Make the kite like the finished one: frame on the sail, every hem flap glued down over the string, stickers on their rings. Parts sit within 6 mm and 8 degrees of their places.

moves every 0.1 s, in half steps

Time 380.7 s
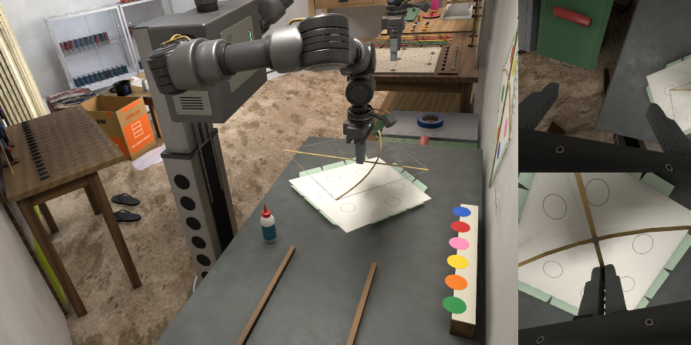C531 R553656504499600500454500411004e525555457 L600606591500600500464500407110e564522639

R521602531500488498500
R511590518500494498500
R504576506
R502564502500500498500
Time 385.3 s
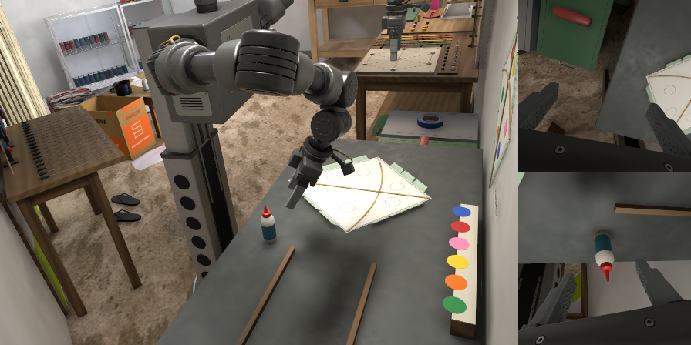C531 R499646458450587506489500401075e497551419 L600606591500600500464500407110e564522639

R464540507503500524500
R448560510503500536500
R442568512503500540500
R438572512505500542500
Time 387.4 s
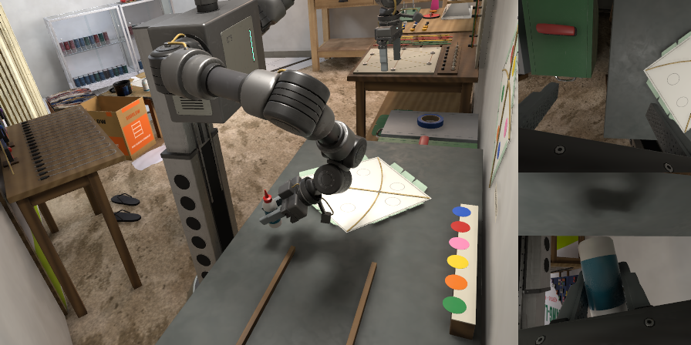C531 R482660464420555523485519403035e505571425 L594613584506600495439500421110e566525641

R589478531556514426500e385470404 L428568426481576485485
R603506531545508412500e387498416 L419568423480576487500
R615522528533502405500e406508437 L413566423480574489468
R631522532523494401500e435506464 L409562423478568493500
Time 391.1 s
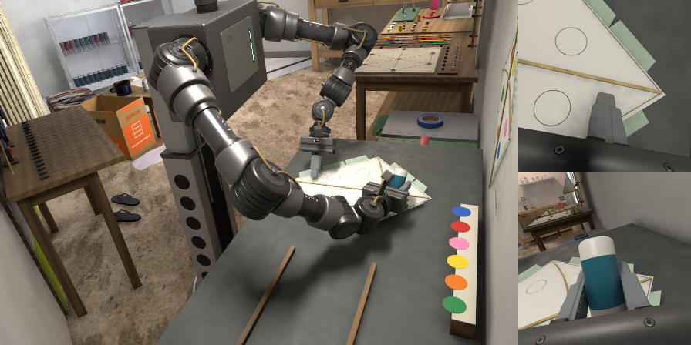C531 R580666492564512576577500436035e485617427 L520679531476582447409500542000e575596612

R561500526
R561500526
R561500526
R559500524
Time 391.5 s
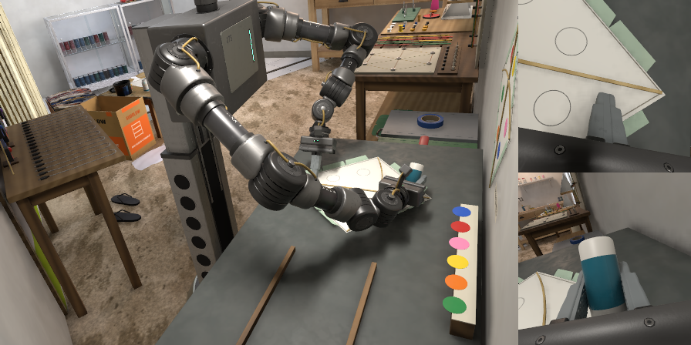C531 R592667497564512576577500436035e495619436 L520679531476582447409500542000e575596612

R545498519
R528496513
R516488511
R513480520
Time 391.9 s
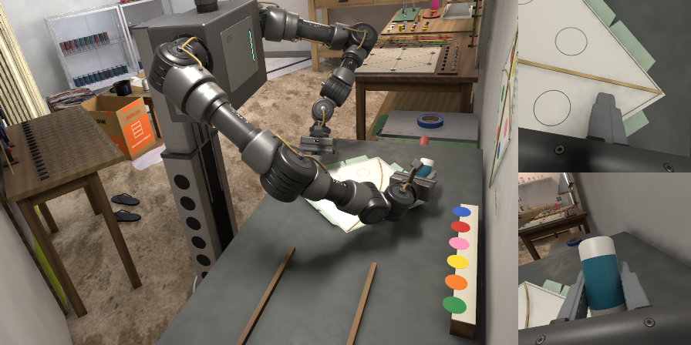C531 R599666500564512576577500436035e500619442 L520679531476582447409500542000e575596612

R520482545
R528494565
R526506557
R517518531
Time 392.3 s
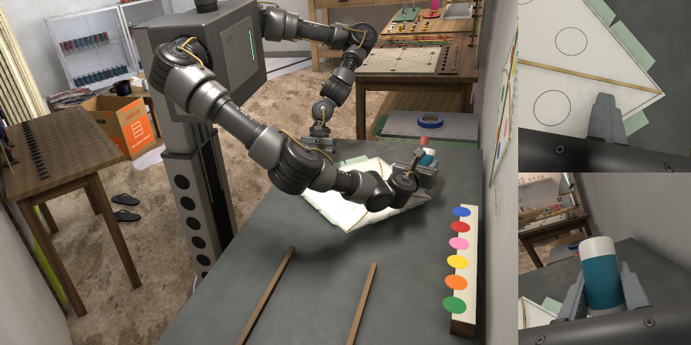C531 R604664511564512576577500436035e505619449 L520679531476582447409500542000e575596612

R506518512
R500512504
R496504510
R493502524
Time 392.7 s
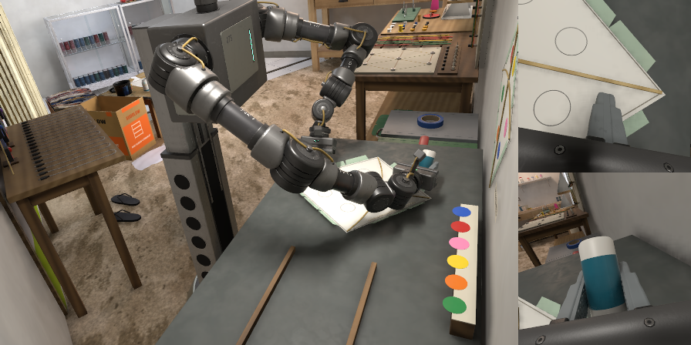C531 R605666513564512576576500436035e505621453 L520679531476582447409500542000e575596612

R487500542
R482500555
R480500563
R480500563
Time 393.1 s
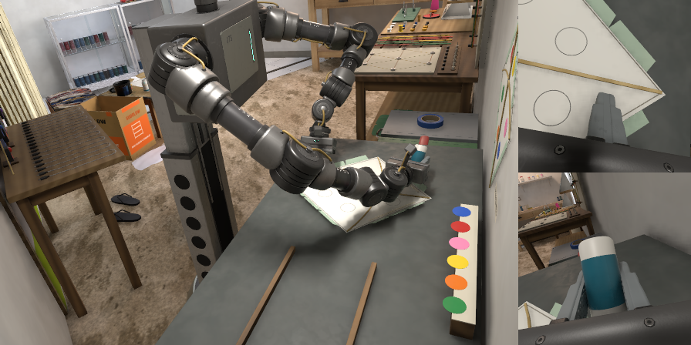C531 R602667522564512576576500436035e505622454 L520679531476582447409500542000e575596612

R480500563
R480500563
R480500563
R480500563
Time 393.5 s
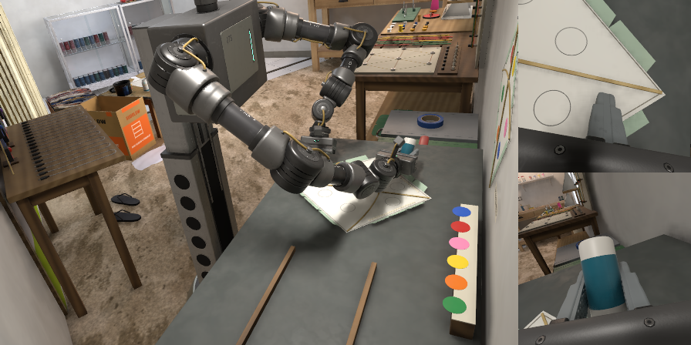C531 R598667535564512576577500436035e505624457 L520679531476582447409500542000e575596612

R480500563
R482500561
R486500547
R491500528
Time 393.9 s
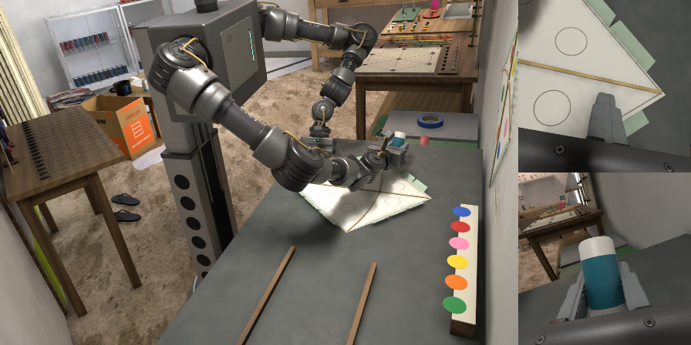C531 R594667548564512576577500436035e506626462 L520679531476582447409500542000e575596612

R494500512
hold
hold
hold
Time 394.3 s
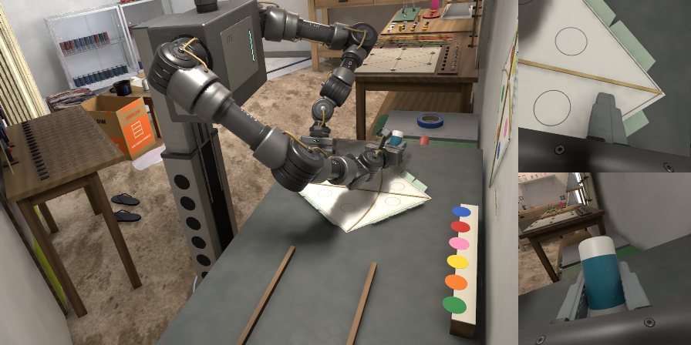C531 R593667550564512576577500436035e506626463 L520679531476582447409500542000e575596612

R487482482
R471468461e490476438
R448472432
R429490412
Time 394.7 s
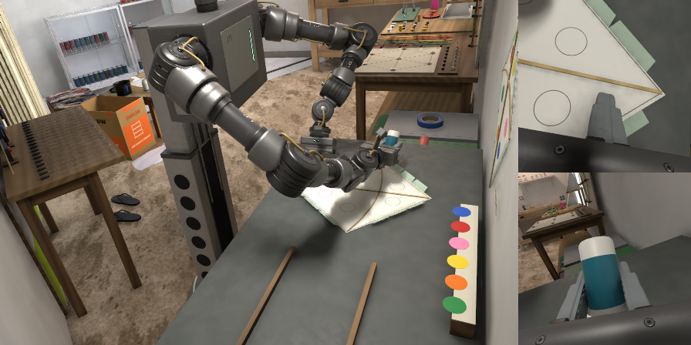C531 R586662540564513576576500435035e503623452 L520679531476582447409500542000e575596612

R419500397
R414502393 L502500500
R412502391 L506480498
R412500389 L516458493
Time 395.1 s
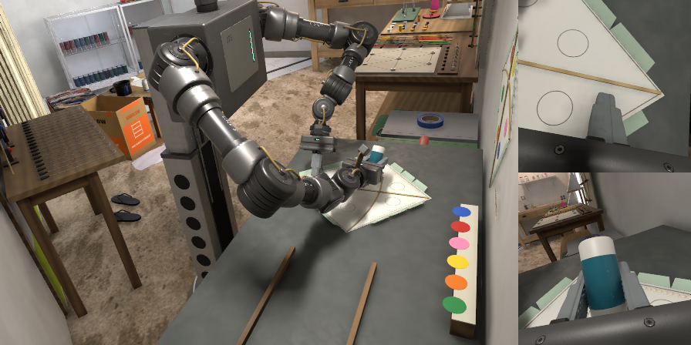C531 R568663518564513576576500435035e488620431 L521677531476582448409500542000e575595612

R412500391 L547460478500496500500e514450492
R412502391 L583478463500492500500e512454492
R416502395 L608492452500490500500e508464490
R421504399 L620498448500490500500e504476486
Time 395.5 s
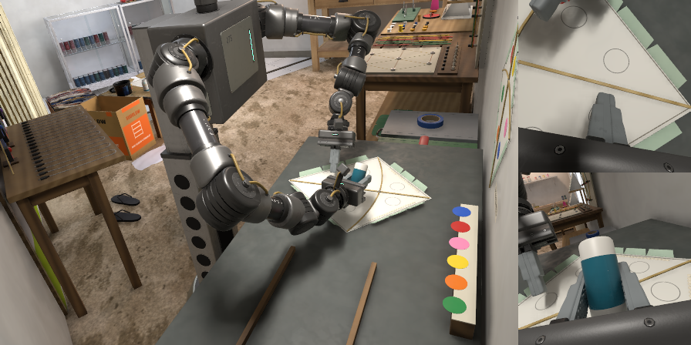C531 R551662496564512576576500435035e469613415 L538673523479582447407500537000e578586610

R437514424 L622500446500490500500e503480482
R458524449 L624500446500490500500e501486472
R481520477 L622498446500488500500e499492466
R494510490 L622500446500488498500e497494458
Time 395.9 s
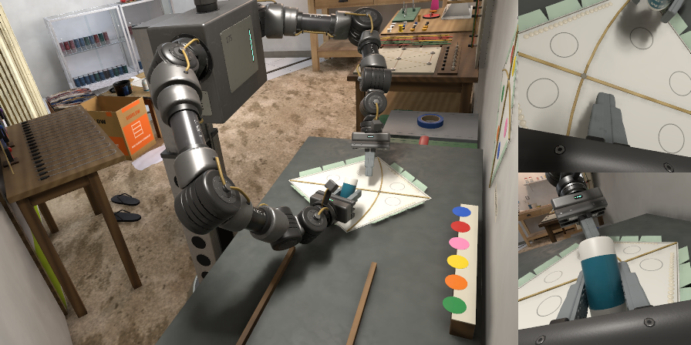C531 R543666487564512576577500436035e460611411 L563673512482582445405499530000e578583605

L618502448500490498500e494498448
L610504452500490498500e492504444
L579518465
L545536480500494500500
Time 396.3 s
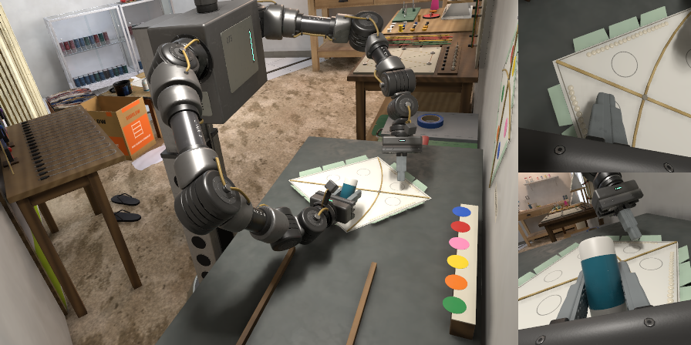C531 R543666487564512576577500436035e460611411 L583675503485582445403500525000e576584594

L518538493
L504528500
L500514502500500498500
hold
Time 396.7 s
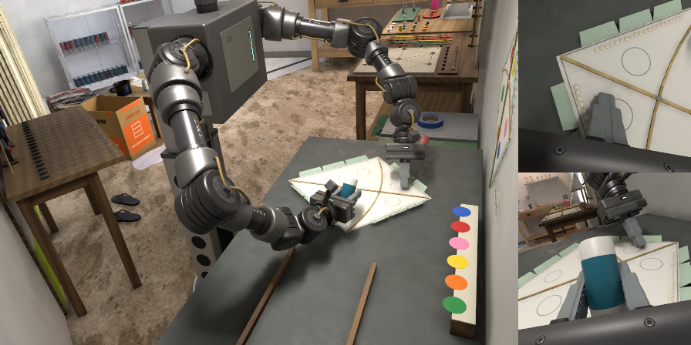C531 R543666487564512576577500436035e460611411 L584679503486582444403500524000e575588592

hold
hold
R502502500
R500506502
R496504510
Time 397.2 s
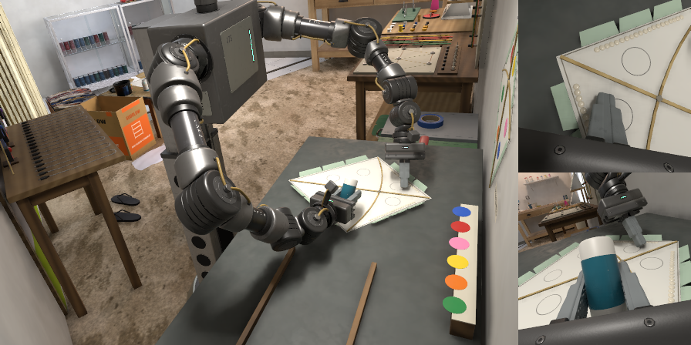C531 R543667487564512576577500436035e460611411 L584679503486582444403500524000e575588592

R489502522
R481500541
R474500555e506512510
R470500565
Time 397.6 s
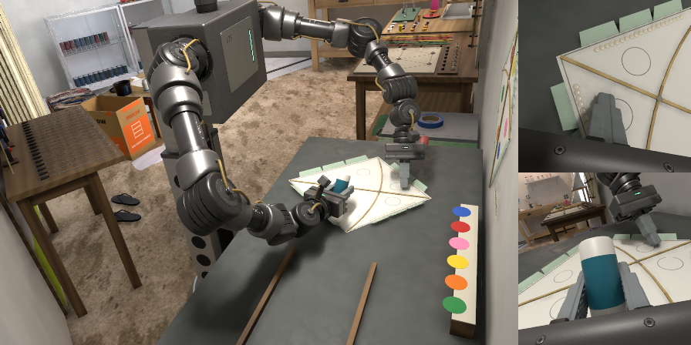C531 R539667496564512576576500436035e460613412 L584679503486582444403500524000e575588592

R470500565
R470500565
R470500563
R468500565
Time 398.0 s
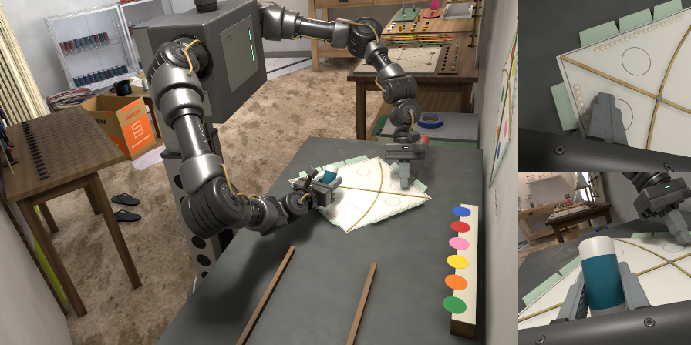C531 R533667510564512576577500436035e461618415 L584679503486582444403500524000e575588592

R470500565
R470500565
R470500565
R470500563
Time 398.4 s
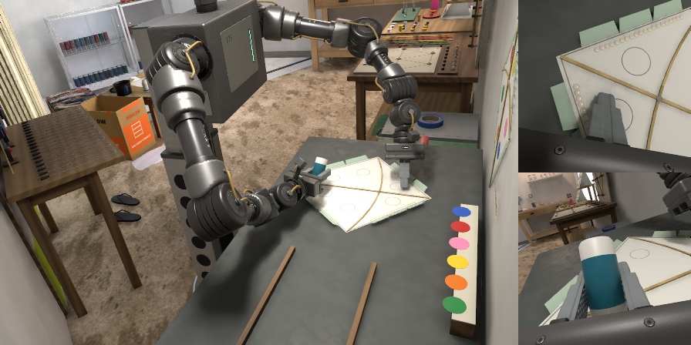C531 R526667523564512576577500436035e461624420 L584679503486582444403500524000e575588592

R470500563
R470500563e507534534
R470500561
R478500547
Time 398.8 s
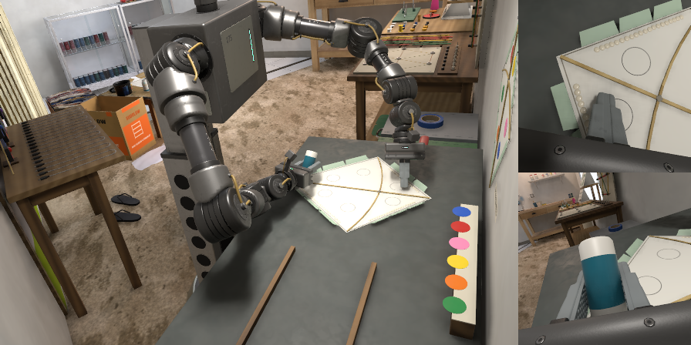C531 R520667536564512576577500436035e462631427 L584679503486582444403500524000e575588592

R487498530
R499488518
R507480520
R521482543
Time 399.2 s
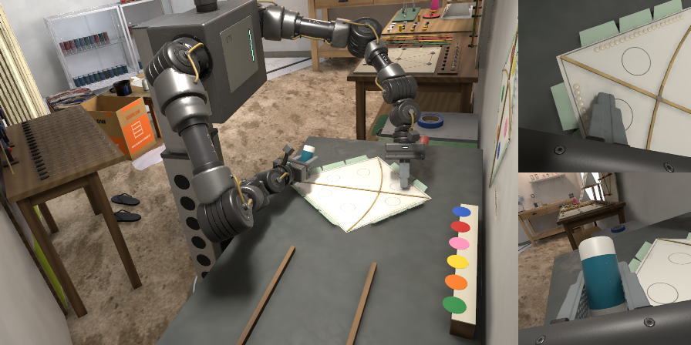C531 R520664541564512576577500436035e463634430 L584679503486582444403500524000e575588592

R530492563
R526506553
R515518532
R506518510
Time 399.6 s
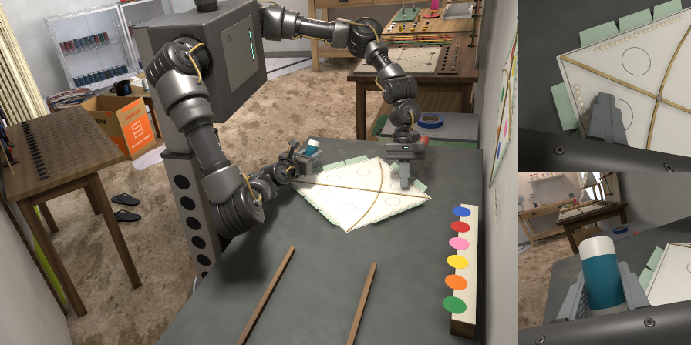C531 R525666550564512576577500436035e468639438 L584679503486582444403500524000e575588592

R504510502e510500506
R512504502
R524502507
R542502513
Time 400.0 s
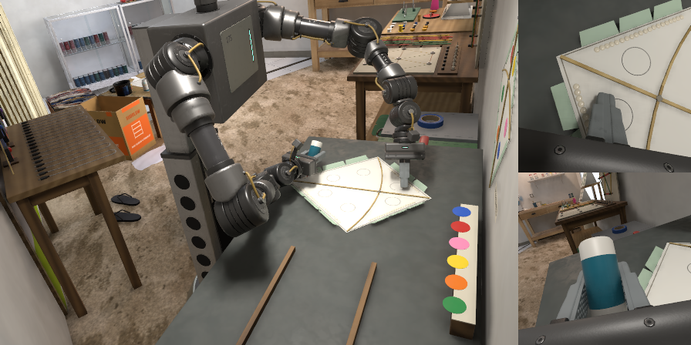C531 R527667551564512576577500436035e471639440 L584679503486582444403500524000e575588592

R561500516
R569500518
R571500518
R569500518
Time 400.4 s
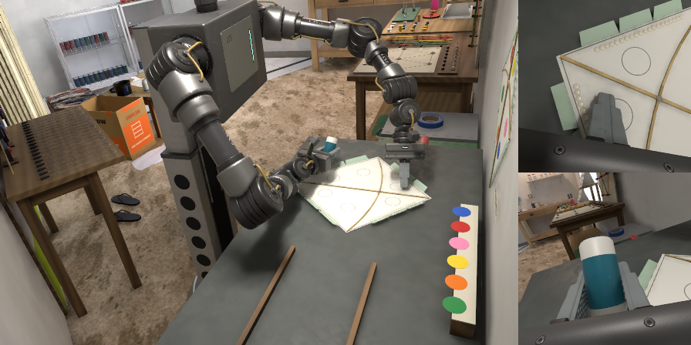C531 R542667555564512576577500436035e479638445 L584679503486582444403500524000e575588592

R569498518
R567500518
R569500518
R569500518
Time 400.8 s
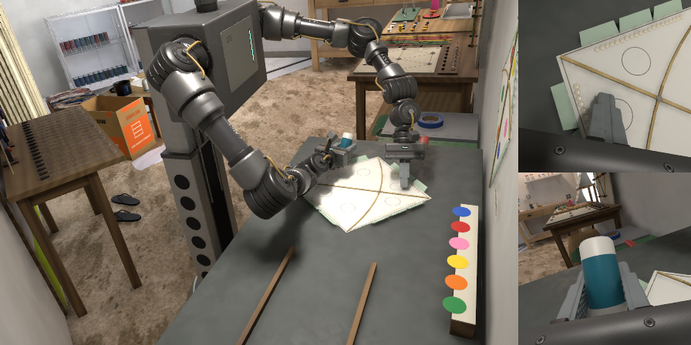C531 R556667559564512576577500436035e488636451 L584679503486582444403500524000e575588592

R569498518
R569498518
R569500518
R569500518
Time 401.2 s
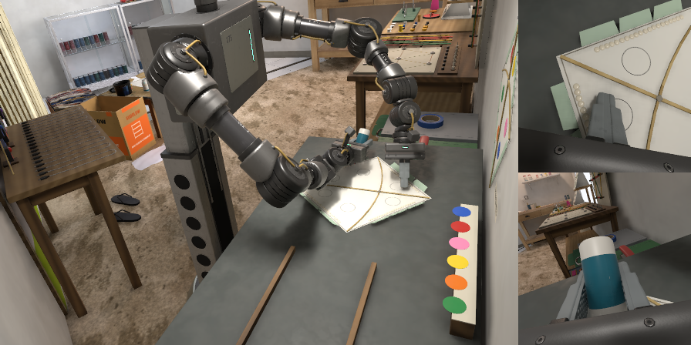C531 R570667562564512576577500436035e496634458 L584679503486582444403500524000e575588592

R565500518
R548500512
R530500507
hold
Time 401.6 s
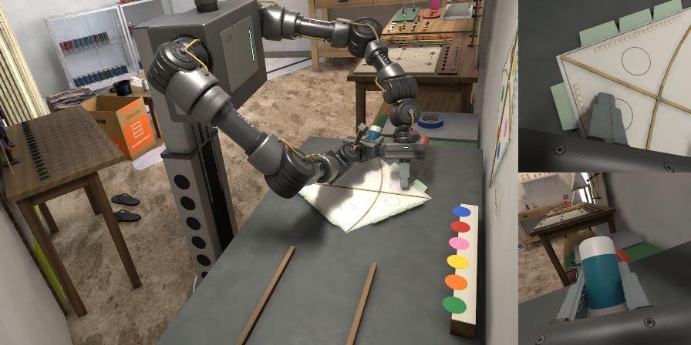C531 R579667565564512576577500436035e501632465 L584679503486582444403500524000e575588592

R504500500
hold
R500500500
hold
R498486500500500502500e510488492
R492462500500498504500
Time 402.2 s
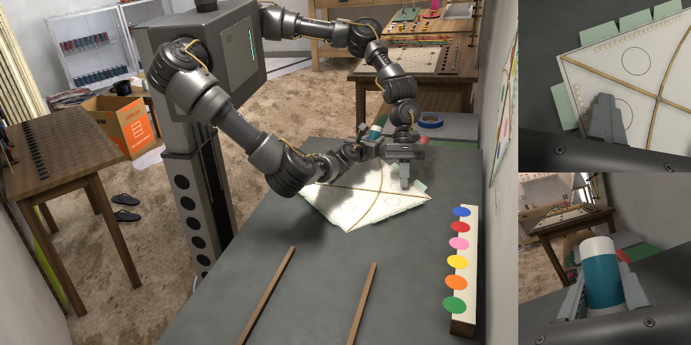C531 R579667565564512576577500436035e502632465 L584679503486582444403500524000e575588592

R472440507498496514500
R438430514497492528500
R403438521495488544500
R379464524492486554500
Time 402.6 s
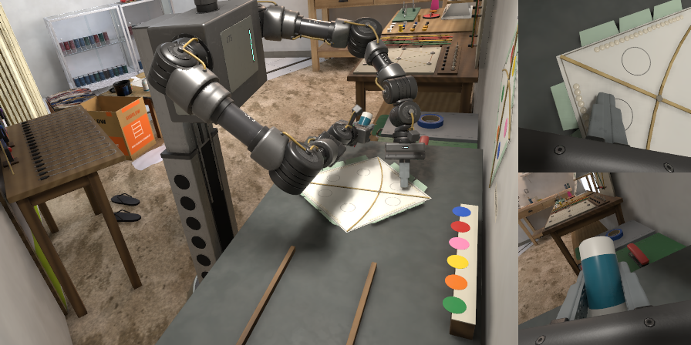C531 R568654568557525578578513439035e505623455 L584679503486582444403500524000e575588592

R365490526488488558500
R363510527482492559500e536454505
R359520525480496559500e545452525
R359526521478498559500e551450544
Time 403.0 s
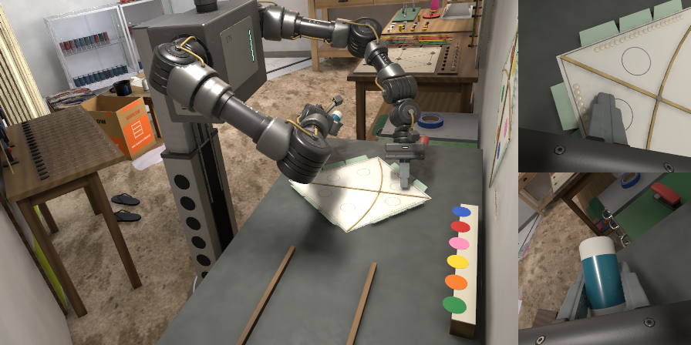C531 R544653572540549578573535441035e511614455 L584679503486582444403500524000e575588592

R358528511476500559500e554448554
R360526495474502557500e552448562
R365522472476504557500e544446549
R370518448478506559500
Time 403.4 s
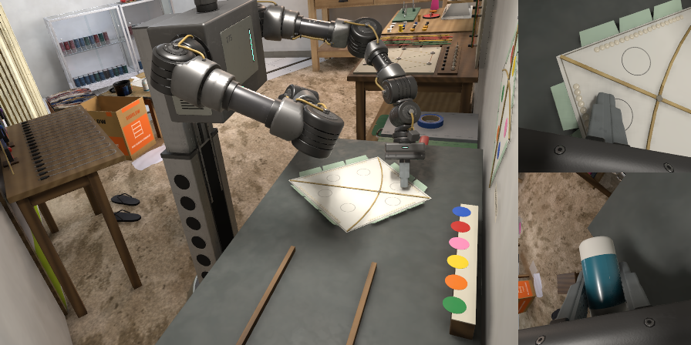C531 R515658573516571568554551433035e520605464 L584679503486582444403500524000e575588592

R383510422480508559500
R401502399484508557500
R424494384488508554500
R438490374490506552500e456462381
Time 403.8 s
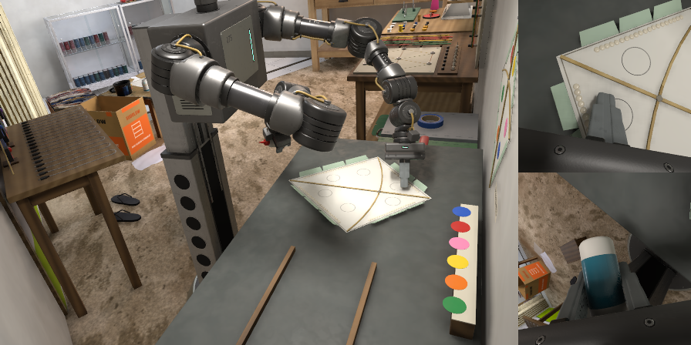C531 R491659553487580558525559424035e519598454 L584679503486582444403500524000e575588592

R454486367490504550500
R466484367488502550500
R474482367486502551500
R480482365484500549500
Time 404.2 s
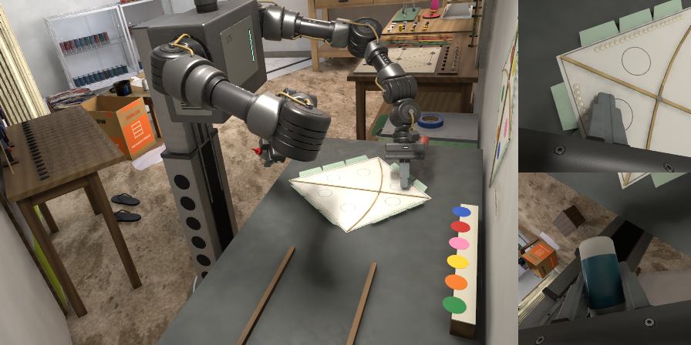C531 R483656526461576552503558418035e507588430 L584679503486582444403500524000e575588592

R483484362482498547500e452442436
R485488362476496547500e467442457
R487492358472496547500e485450476
R487498360465494543500
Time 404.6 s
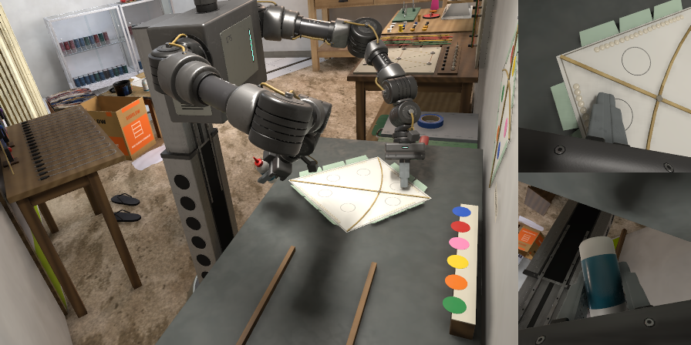C531 R479653498438567540488542410035e499577420 L584679503486582444403500524000e575588592

R489510360461492541500
R489524362457490537500e533486529
R490544376459490531500e550492546
R493568400465492523500e552516554
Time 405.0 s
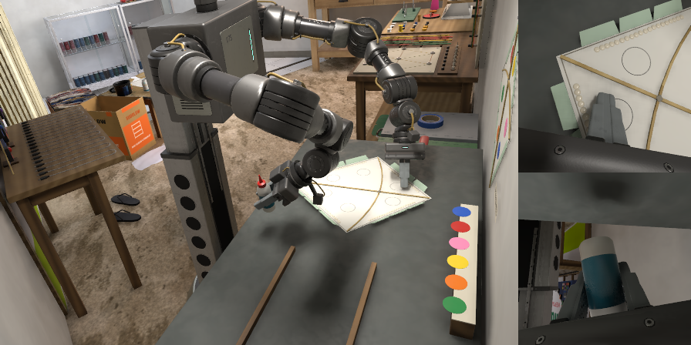C531 R477657474422558522485517403035e504574424 L584679503486582444403500524000e575588592

R498576432474494515500e540542549
R499568462486496506500
R499550484494496502500
R500536494
